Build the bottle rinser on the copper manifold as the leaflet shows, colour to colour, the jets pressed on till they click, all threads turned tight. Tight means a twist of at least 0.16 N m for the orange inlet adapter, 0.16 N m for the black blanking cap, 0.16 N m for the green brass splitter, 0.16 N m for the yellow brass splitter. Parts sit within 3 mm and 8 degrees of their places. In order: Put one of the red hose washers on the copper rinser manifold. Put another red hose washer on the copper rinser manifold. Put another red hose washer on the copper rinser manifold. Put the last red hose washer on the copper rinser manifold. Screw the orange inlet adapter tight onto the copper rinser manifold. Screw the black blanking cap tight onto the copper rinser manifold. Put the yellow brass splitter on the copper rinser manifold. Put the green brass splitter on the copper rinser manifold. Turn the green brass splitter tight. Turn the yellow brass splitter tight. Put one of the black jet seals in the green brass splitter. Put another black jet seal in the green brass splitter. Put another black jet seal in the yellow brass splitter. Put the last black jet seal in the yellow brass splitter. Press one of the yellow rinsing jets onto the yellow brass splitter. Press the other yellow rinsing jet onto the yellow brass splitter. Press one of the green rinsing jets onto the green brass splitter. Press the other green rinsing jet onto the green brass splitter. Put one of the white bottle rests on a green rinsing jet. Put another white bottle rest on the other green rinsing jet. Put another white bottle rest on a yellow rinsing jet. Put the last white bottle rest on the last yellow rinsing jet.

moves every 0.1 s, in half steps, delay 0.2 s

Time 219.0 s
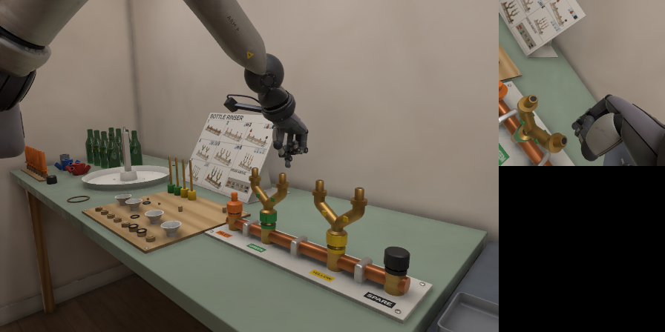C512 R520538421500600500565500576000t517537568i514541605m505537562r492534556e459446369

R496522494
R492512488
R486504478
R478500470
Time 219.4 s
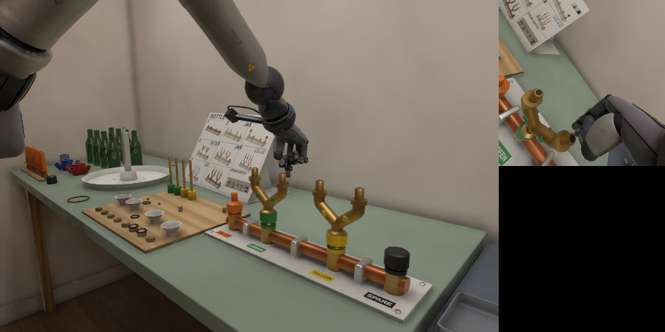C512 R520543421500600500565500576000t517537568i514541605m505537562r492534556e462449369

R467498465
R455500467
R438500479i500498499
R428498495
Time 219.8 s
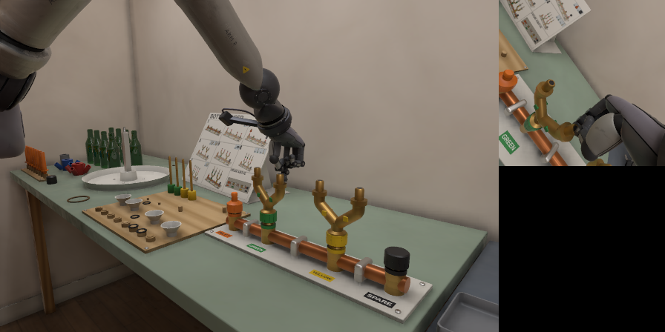C512 R517544416500600500565500576000t517537568i514542605m505537562r492534556e460448364

R426498519i500497499
R433498541i501496499
R453500561
R475500572i500498499
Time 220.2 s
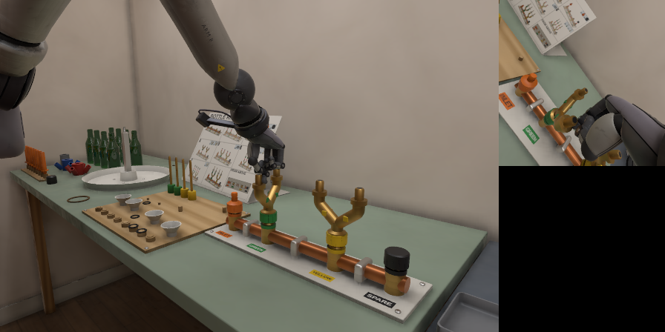C512 R505544414501600500565500576000t517537568i514541605m505537562r492534556e456444361

R503500574
R525500570
R549500557i499503501
R563500537
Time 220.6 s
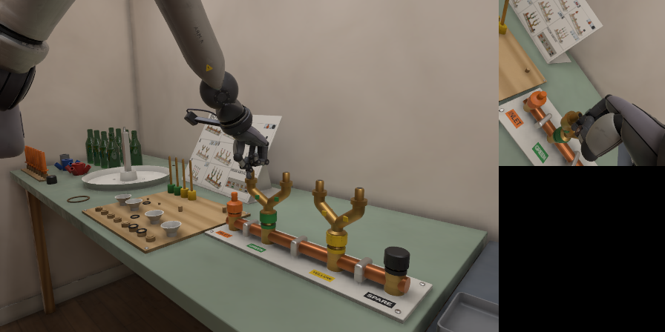C512 R500544426500600499565500576000t517537568i515537604m505537562r492534556e456442372

R572498509502500500500i499504501
R572498485i500502501
R563498459
R545498443
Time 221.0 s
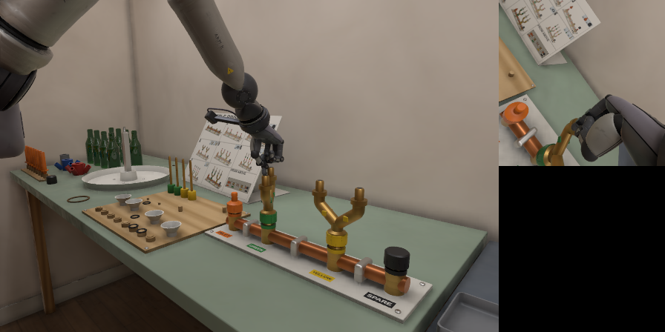C512 R510544433500600500565501576000t517537568i515538604m505537562r492534556e459446379

R519500430i499503501
R495498426i499503501
R469500432
R449500443
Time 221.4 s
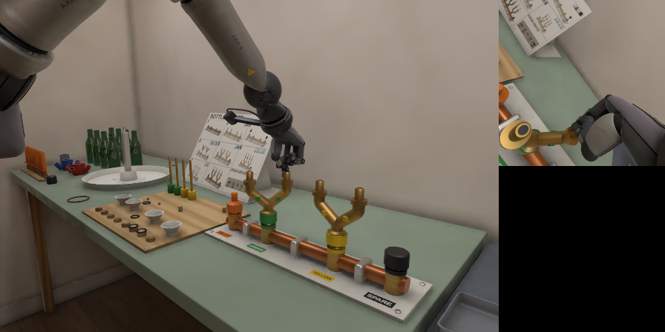C512 R519544424500600500565500576000t517537568i515540604m505537562r492534556e463450371

R431500467
R422498491i500498499
R424498519
R435498539
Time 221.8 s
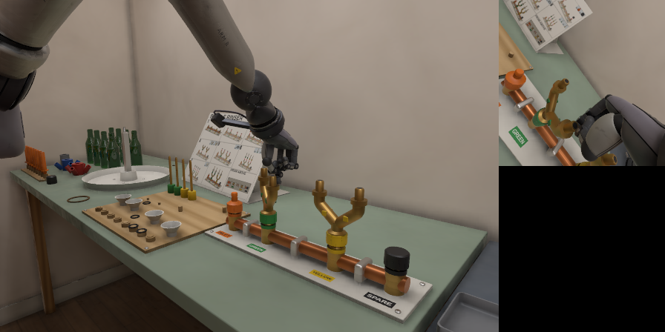C512 R512544414500600501565499576000t517537568i514543605m505537562r492534556e459447361

R453500559i500496499
R475500572i500497499
R501500576i500496499
R525500572i500499500
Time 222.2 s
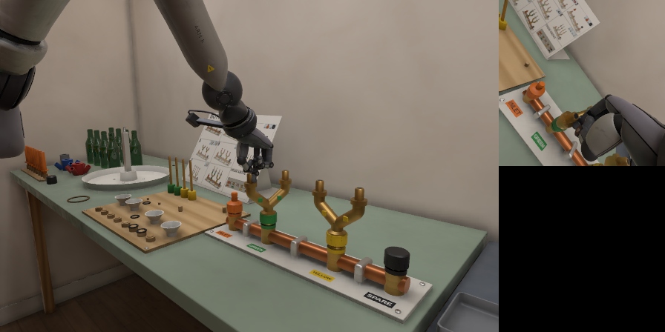C512 R501544419500600500565500576000t517537568i514542605m505537562r492534556e456443365

R549500557i500501500
R563500537
R572500509
R572498485
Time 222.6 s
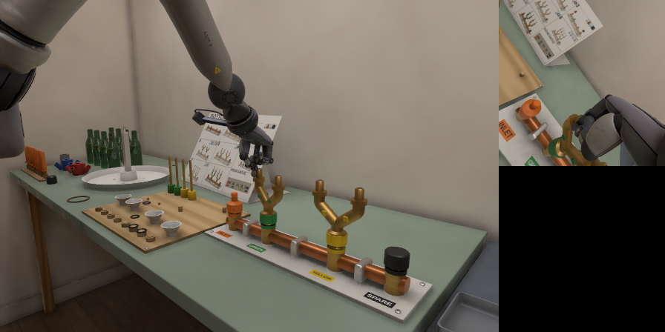C512 R504544431500600500565500576000t517537568i515538604m505537562r492534556e458444377

R561498463
R545498449i499503501e513516466
R525500444e505508460
R509498446i499504501
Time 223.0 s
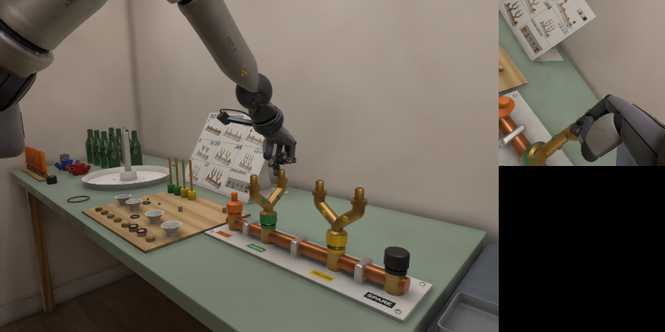C512 R516544430500600500565500576000t517537568i515537603m505537562r492534556e462449376

R495498450i499504501
R485498456i499504501
R481500464i499504501
R478500470
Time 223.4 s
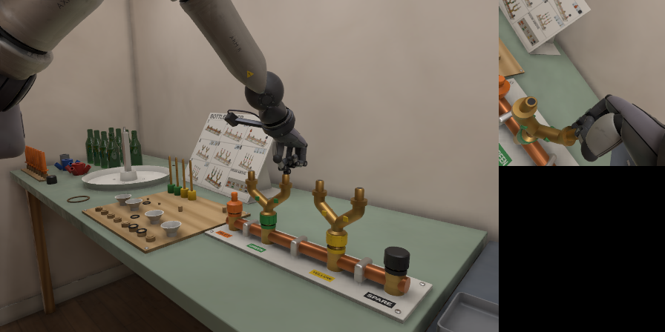C512 R519544421500600500565500576000t517537568i514541605m505537562r492534556e462450369

R482502480i500499500
Ri500498500
R492502492i500495499
Ri501492498
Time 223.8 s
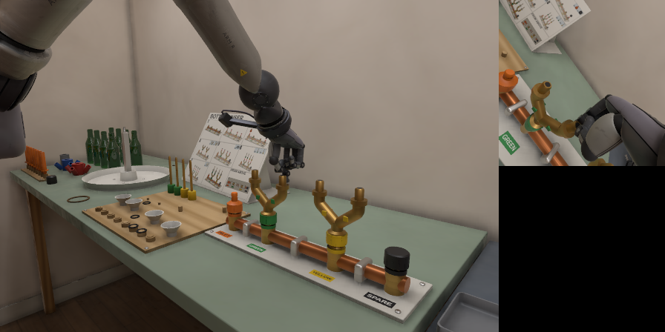C512 R517544416500600501565499576000t517537568i513549607m505537562r492534556e461449364

Ri501490498
R494500500i502488497
R504500514i502487496
R512498526i502485496
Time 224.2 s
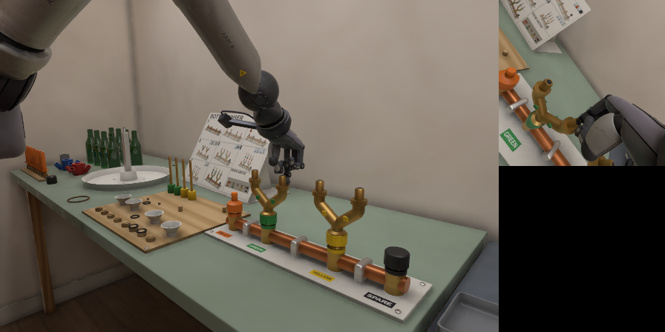C512 R517544416500600501565499576000t517537568i513552607m505537562r492534556e461449364

R512486526i502487496
R506472520i502489496
R500456510i502491496
R502446500i501493497
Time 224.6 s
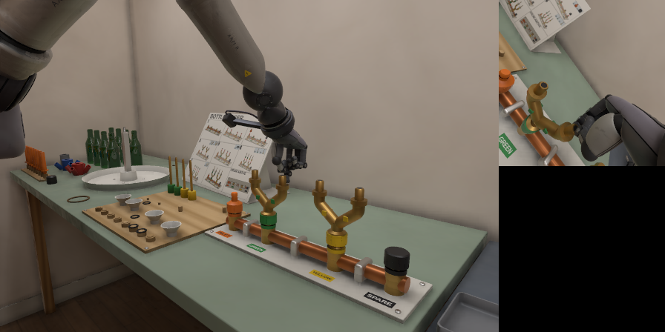C512 R519544418500600500565500576000t517537568i514540605m505537562r492534556e462450367

R516444482i500501500
R537452465i499504502
R559466443
R577482425i499504502
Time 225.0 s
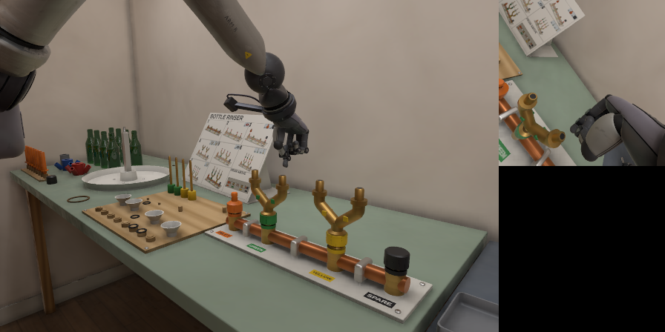C512 R520536419500600500565500576000t517537568i516533602m505537562r492534556e458445368

R587494415i499503501
R589502413
R585508415
R577514423
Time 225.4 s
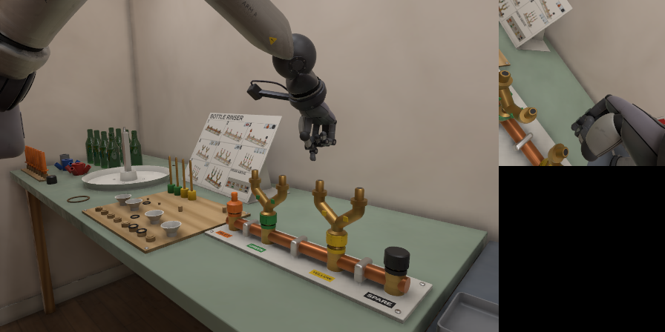C512 R533532407500600500565500576000t517537568i515539604m505537562r492534556e461450362

R557522443
R535526465
R514520484
hold
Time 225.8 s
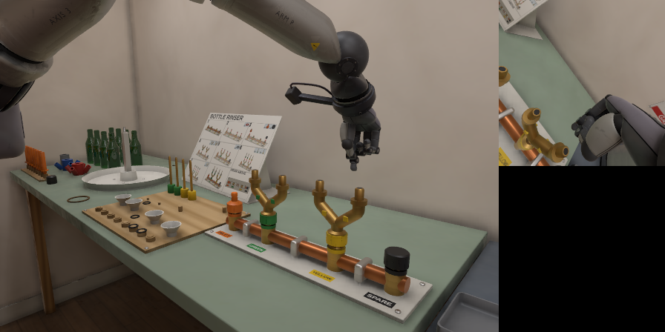C512 R547534393500600500565500576000t517537568i515539604m505537562r492534556e467461359

hold
hold
hold
hold
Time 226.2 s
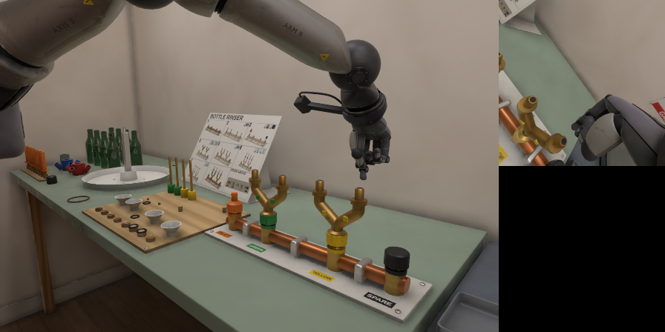C512 R549537391500600500565500576000t517537568i515539604m505537562r492534556e469465358

R498510500
R498522502
R498530502
R498530500
R496520494
R492512486
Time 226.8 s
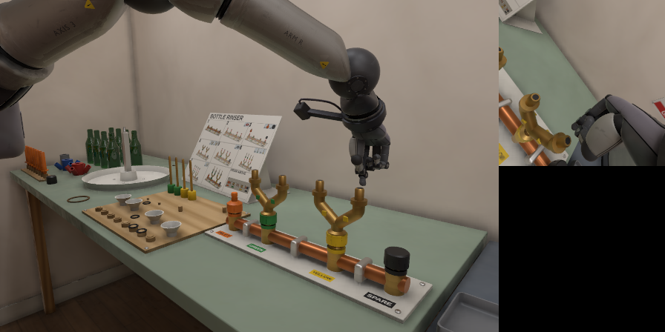C512 R549540391500600500565500576000t517537568i515539604m505537562r492534556e470466358

R486504478
R478500470
R467498465
R455498465i500501500
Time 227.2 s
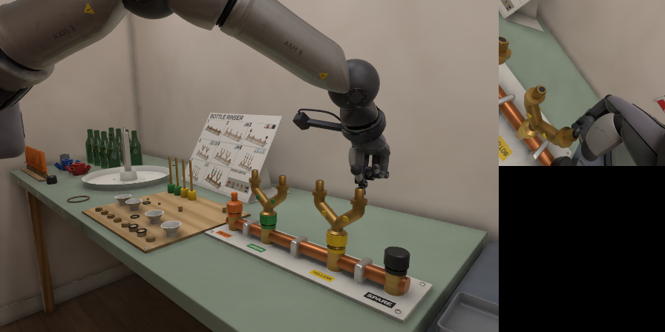C512 R549543389500600500565500576000t517537568i515539604m505537562r492534556e470468356

R438498479
R426500495i500502501
R426500519
R433498539
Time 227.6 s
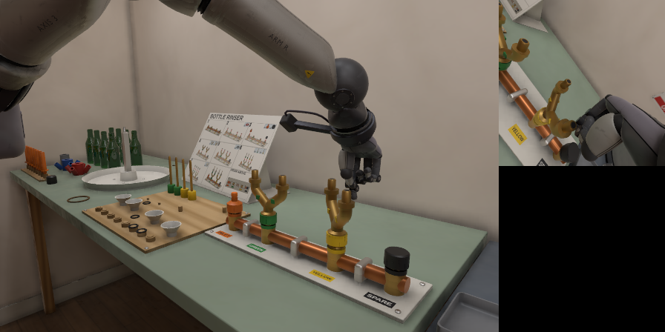C512 R542544383500600500565500576000t517537568i515539604m505537562r492534556e465463349

R453498559
R473500572
R501500576
R525500572i500499500
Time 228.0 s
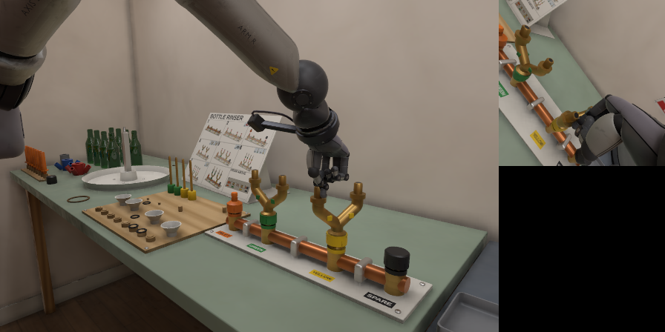C512 R530543389500600500565499576000t517537568i515541605m505537562r492534556e461456348

R549500557
R563500537e535534553
R572500511
R572498487i499502501
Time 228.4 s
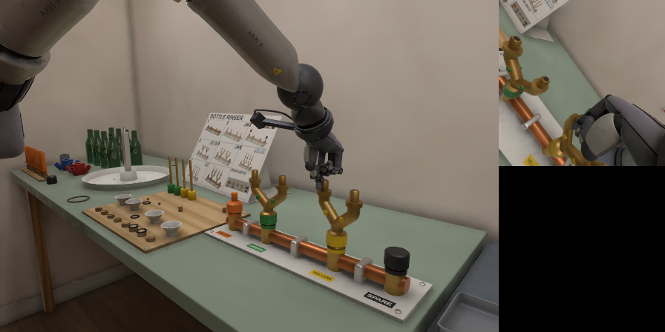C512 R533544401500600500565500576000t517537568i515539604m505537562r492534556e465457357

R561498461i499503501
R545498441
R521498428
R497498424
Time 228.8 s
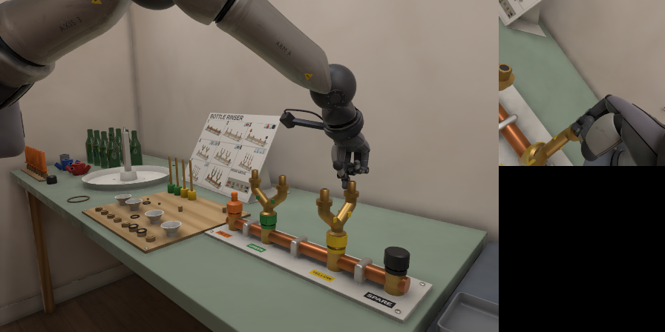C512 R546544400499600500565500576000t517537568i515540604m505537562r492534556e470465363

R469498432
R447498443
R431498467
R422500489i500498499
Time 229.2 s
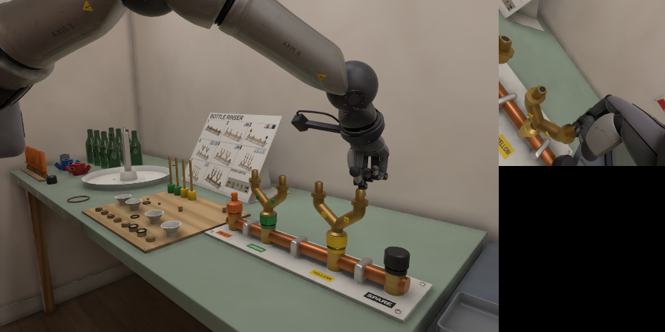C512 R547544387500600500565500576000t517537568i514543605m505537562r492534556e469467355

R426500517i500497499
R433498539
R453498559
R473498572
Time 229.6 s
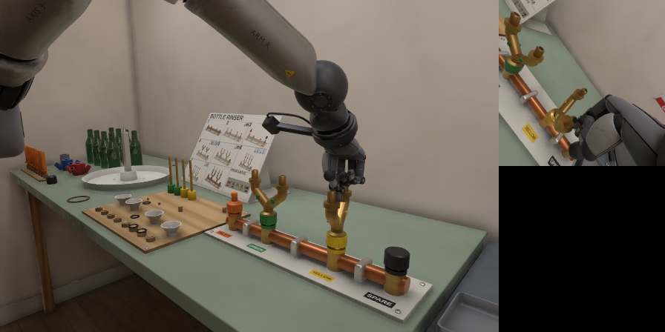C512 R535544384501600500565499576000t517537568i514542605m505537562r492534556e462459347

R501500576i500498499
R525500572i500498499
R549500557
R563500539
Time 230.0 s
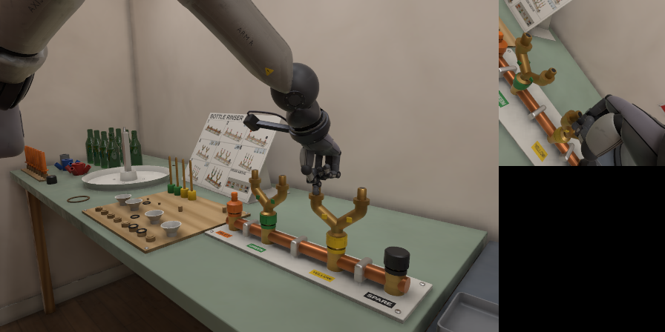C512 R529544395500600500565500576000t517537568i515539604m505537562r492534556e462455352

R572500511i499502501
R572500487
R561498463i499502501
R545498449
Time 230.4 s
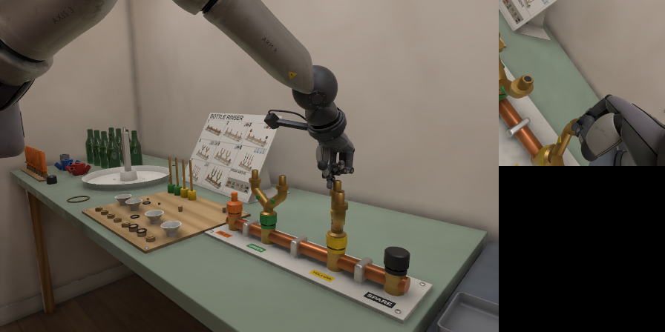C512 R540544403500600500565500576000t517537568i515537603m505537562r492534556e468461361

R525498442i499502501
R509498442
R495498450
R485498458i499501500
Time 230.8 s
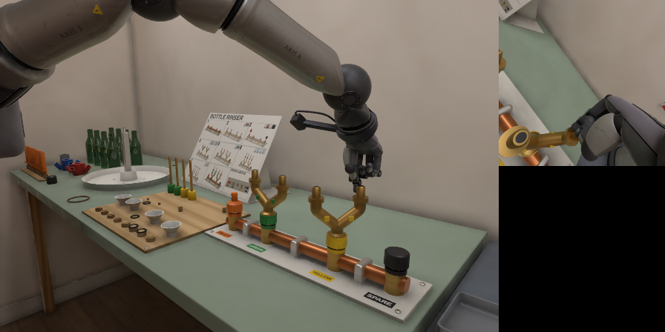C512 R549544395500600500565500576000t517537568i515539604m505537562r492534556e471468360

R481500464
R479500468
R482500478i500497499
hold
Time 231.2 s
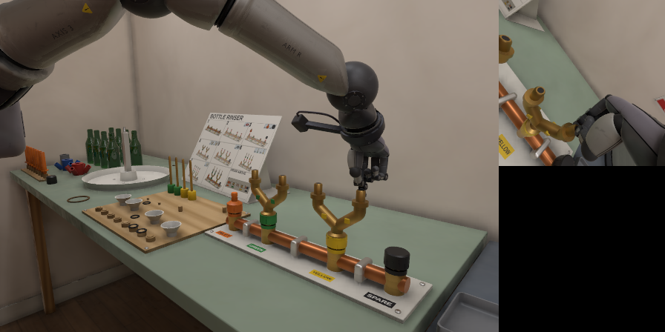C512 R548544388500600501565499576000t517537568i514544606m505537562r492534556e469468355

R492502490i500495499
Ri501492498
Ri501490497
R496502494i502487496
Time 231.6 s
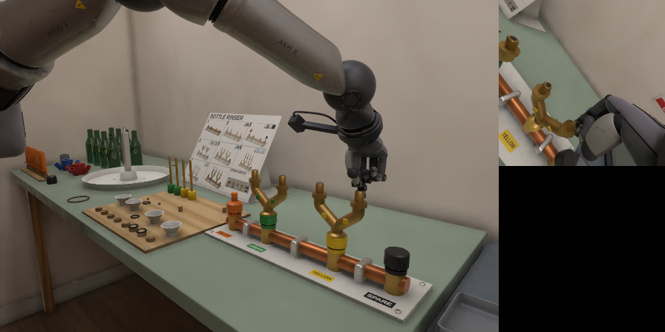C512 R547544386500600501565499576000t517537568i513550607m505537562r492534556e468467353

R506502508i502485496
R512498524i503483495
R510488526
R504474520i502488496
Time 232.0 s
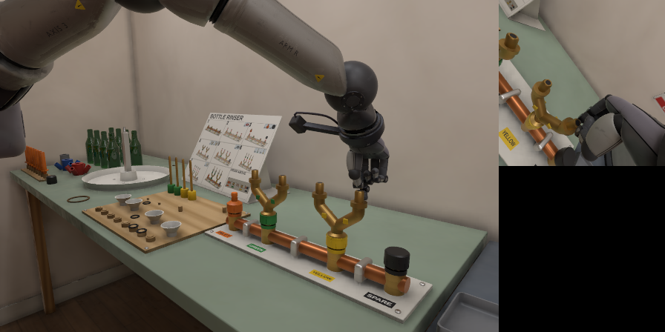C512 R547544386500600500565500576000t517537568i513549607m505537562r492534556e468467353

R500456510i502490496
R498446504
R498458502i500499500
Ri498503501
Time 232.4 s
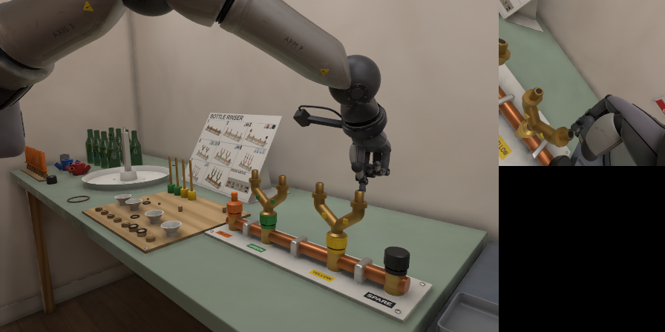C512 R549541389500600500565500576000t517537568i516535603m505537562r492534556e469466357

hold
Ri499503501
Ri500501500
Ri499501500
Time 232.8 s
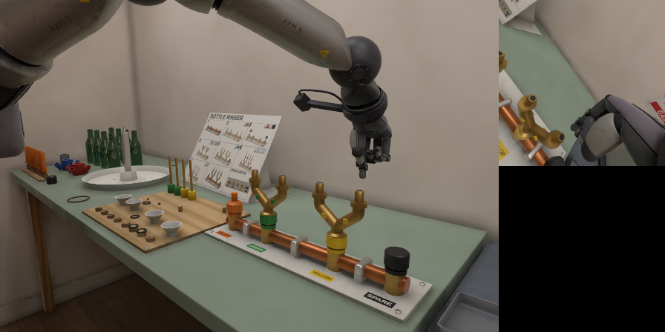C512 R549536389500600500565500576000t517537568i516537603m505537562r492534556e468464357

hold
Rt500501502i499504502
Rt500500512i498516504
Rt498486531i497533504
Rt495462535i497541501
Rt496454523i500539497
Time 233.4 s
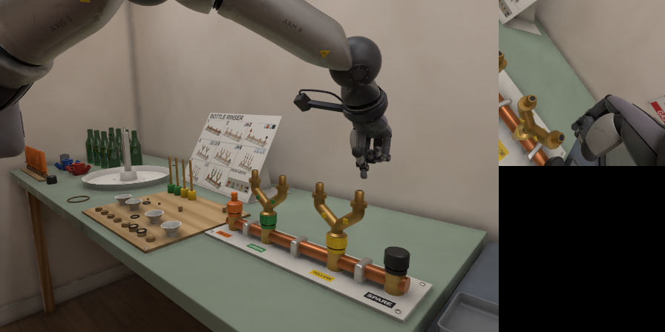C512 R549536389500600500565500576000t517537571i514541605m505537562r492534556e468464357

Rt498466507
Rt500483498i501512497
Rt500494498
hold
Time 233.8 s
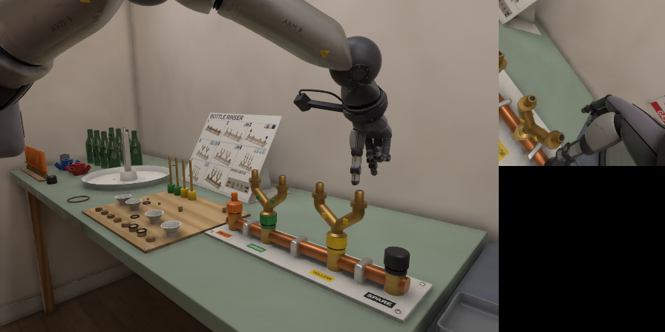C512 R549536389500600500565500576053t513495605i513585605m505537562r492534556e468464357

R490498506t500508500i500492501
R474496514500502500500t500513496i500488496
R450496529500504500500t500512494i500488493
R423496547500508500500i500488487
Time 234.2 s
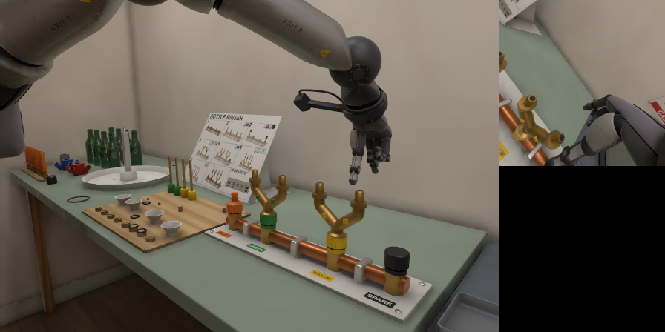C512 R549536389500600500565500576059t513491603i513587605m505537562r492534556e468464357

R401498558500510500500t501501494i500490490
R389498564500512500500t503495492i500490494
R385500566500514500500i500498498
R383502568500516500500t499500489i500496500
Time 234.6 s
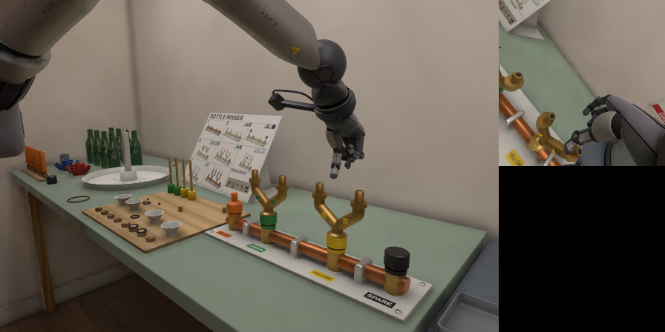C512 R537536397500600500568500573031t510509605i513569593m505537562r492534556e463454357

R383506570500518500500t501508493
R383508570500518502500t500502500i500498500
R383508570500518502500t500504499i501494498m500500499r500500498
R385510568500518502500t500501498i500499500m500499500r500501500
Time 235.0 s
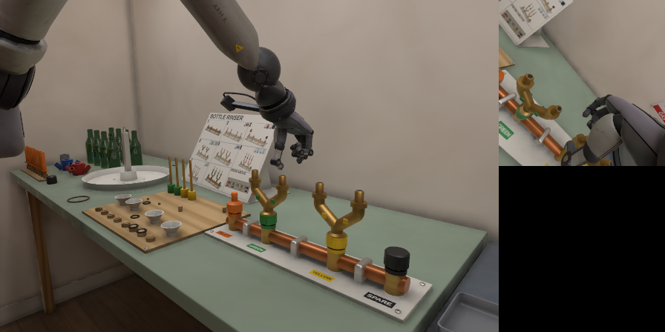C512 R517536409501600500575499566028t513509593i513563592m505537562r492534556e455442363

R385512568500520500500t500503497r500500501e455468581
R385514568500520500500t501503498m500500501r500500501e451474587
R385516568498522500500t500503499i500498499m500501500e446482595
R385518568500522500500t500506499i501493498m500500498r500500498e438488601
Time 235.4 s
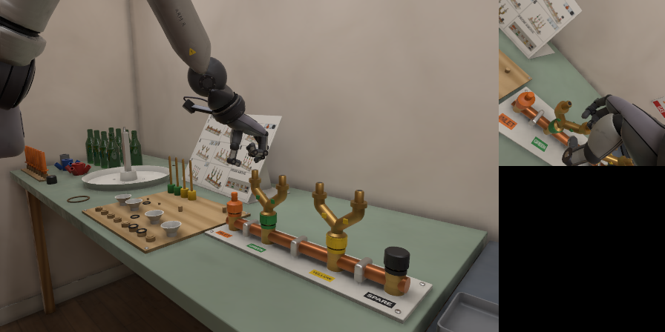C512 R497538421500600501582499557023t513513591i514561591m505536562r492534555e446434377

R385522568500522500500t500501500i500501500m501500500r500500499e430496605
R385524568500520502500m500500501e420502607
R385526566500520502500m500500501r500500501e412512603
R387530568500520500500e427518585
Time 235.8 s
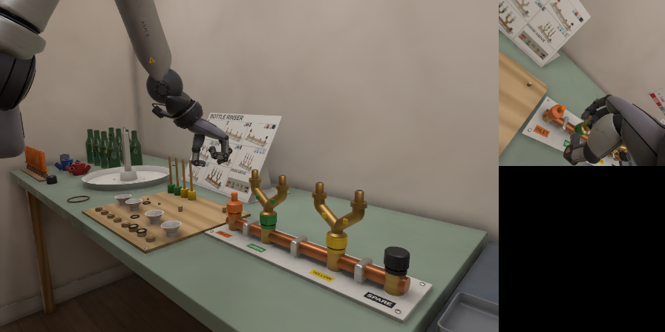C512 R476541434501600500590499545017t513518590i514557590m505537561r492534555e436431395

R387534566500520500500e461528565
R389540566500520502500e501536552
R391544562500520502500e529548552
R393550562500518502500e543566559
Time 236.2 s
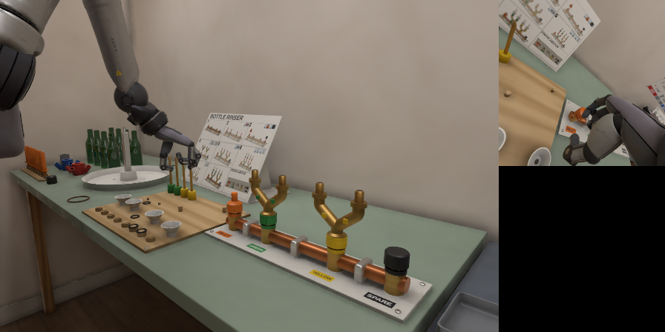C512 R456547446501600500594499533020t514516590i514562591m505537562r492534555e423434411

R397556560500516500500e547584567
R399566558500516500500e545602571
R411576553502514500500e537620571
R425588545502512502500e531634564
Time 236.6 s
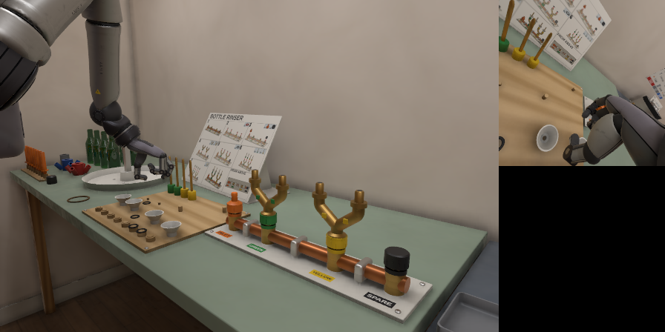C512 R437556457501600500598499522020t513516590i514562591m505537562r492534555e429445422

R446586531502510502500e525626548
R468574517e522604530
R486550506500504500500e518572514
Re512538504
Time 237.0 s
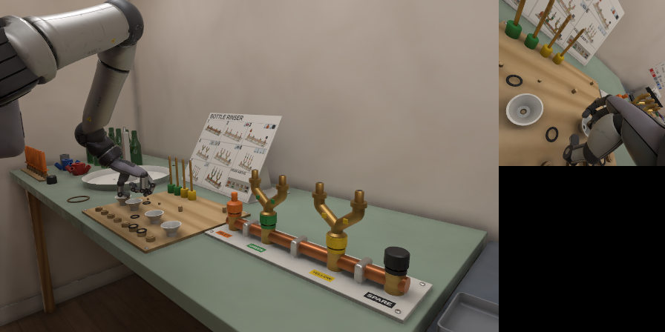C512 R423570466500600500599500514020t513516590i514562591m505537562r492534555e435467434

R498508500
hold
hold
hold
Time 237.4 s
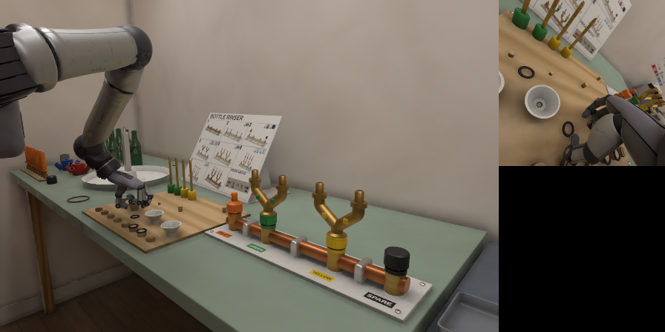C512 R421577467500600500599500512020t513516590i514562591m505537562r492534555e437477435

R500512498e508518500
R500524498e518536498
R500530500e520548498
R500528500e512542500
R498522500e510532498
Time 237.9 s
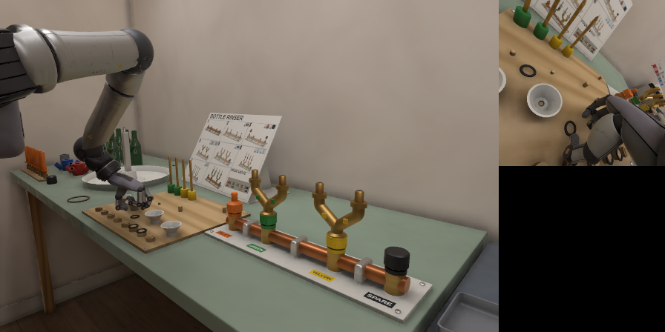C512 R421579467500600500599500512020t513516590i514562591m505537562r492534555e438479435

R498516498e508528498
R500510500e510520496
Re502510500
hold
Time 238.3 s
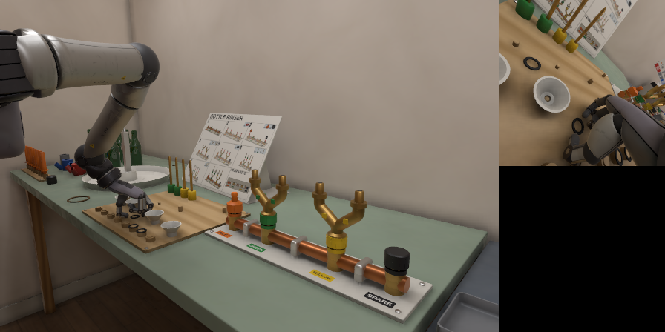C512 R421583467500600500599500512020t513516590i514562591m505537562r492534555e441486435

R498504500i500501501
hold
R498502500500500500500t501504500i500497501
R498500500i500496501
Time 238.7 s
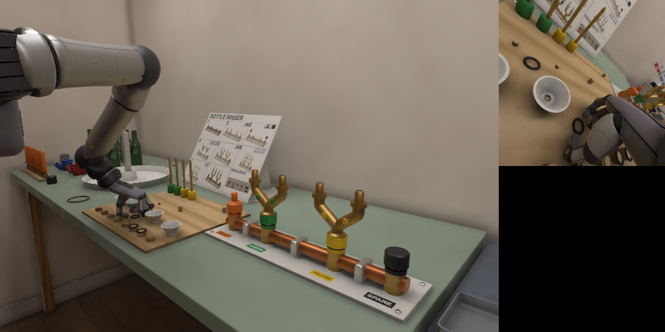C512 R421583467500600500599500512020t513516590i514561591m505537562r492534555e441487435

R498498500t500505500
Rt500503500i500496500
R498498500t500502500i500496500
Rt500502500i500495500
